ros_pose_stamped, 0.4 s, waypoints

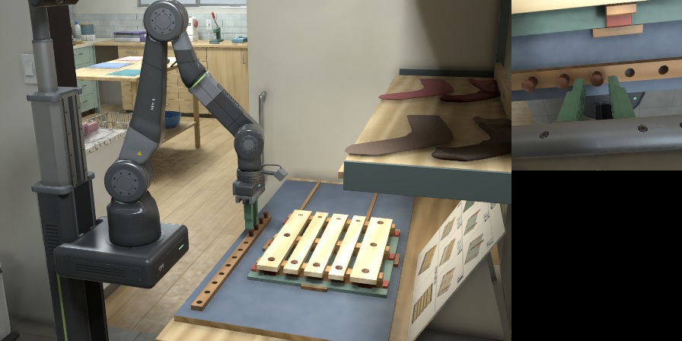R 399 21 66, 0 0 -100, -1 -100 0, 27. Base. Camera 858 -1387 685, -29 91 -30, 96 30 -2
pose: {position: {x: 0.3991, y: 0.0213, z: 0.0663}, orientation: {x: 1.000, y: -0.005, z: 0.001, w: 0.000}}
gripper: {position: 0.0270}
base: {forward: 0.0000, left: 0.0000, turn_left: 0.000}

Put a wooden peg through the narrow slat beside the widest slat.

pose: {position: {x: 0.3986, y: 0.0218, z: 0.0466}, orientation: {x: 1.000, y: -0.005, z: 0.000, w: 0.000}}
